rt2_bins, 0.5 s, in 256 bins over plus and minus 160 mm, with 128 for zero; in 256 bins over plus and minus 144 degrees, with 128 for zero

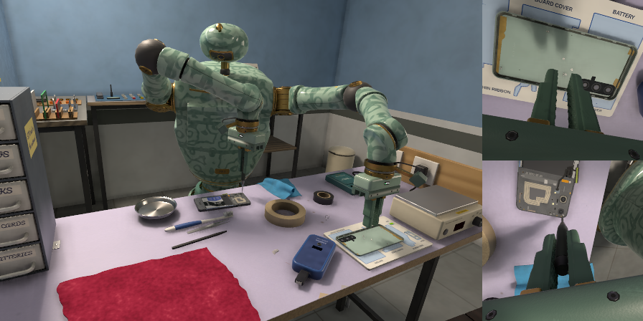R 451 59 92, 1 -1 -100, -76 -65 0, 11. L 691 351 53, 8 1 -100, 39 -92 2, 12. Base. Camera 1282 -34 419, -94 9 -34, 8 100 5

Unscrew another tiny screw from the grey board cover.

0 128 127 128 128 128 180 255 128 128 128 128 128 128 226 128 128 128
